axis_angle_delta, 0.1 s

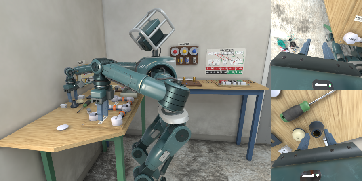R 625 -152 912, 0 0 -100, 40 92 0, 50. L 325 384 1002, 5 -1 -100, -31 -95 0, 42. Base. Camera 220 1024 1277, -5 -96 -26, -100 7 -4

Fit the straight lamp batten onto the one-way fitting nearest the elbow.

right position: 0.1 0.0 -1.5; rotation: -0.26 -0.90 -0.35 0.1
left position: 0.0 0.0 0.0
base: 0.0 0.0 0.0
